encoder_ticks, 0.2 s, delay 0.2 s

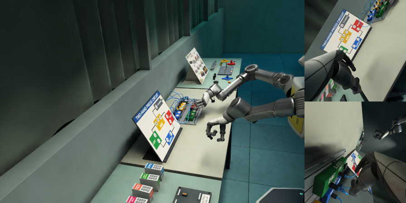R joints 47 80 -66 109 35 9 -35, 712 -305 97, 94 13 -31, -14 99 0, 13, tips 16 29 122, 18 70 124, 6 47 80, -11 43 71. L joints 120 78 -124 133 55 -43 59, 599 237 153, 13 22 -97, -86 52 0, 12, tips 16 -31 122, 18 -71 124, 7 -47 80, -11 -44 71. Torso joints 629. Base. Camera 705 1418 899, 16 -90 -40, -99 -14 -8
2579,2964,1298,3289,2442,2145,1652,13,16,29,122,18,70,124,6,47,80,-11,43,71,3412,2932,633,3560,2678,1559,2723,12,16,-31,122,18,-71,124,7,-47,80,-11,-44,71,629,0,0,2048

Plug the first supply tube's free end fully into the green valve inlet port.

2562,3066,1360,3415,2482,2023,1735,26,15,20,122,17,81,123,6,47,79,-11,44,71,3411,2931,633,3559,2676,1560,2724,12,17,-31,122,18,-70,124,7,-47,79,-11,-44,71,629,0,0,2048
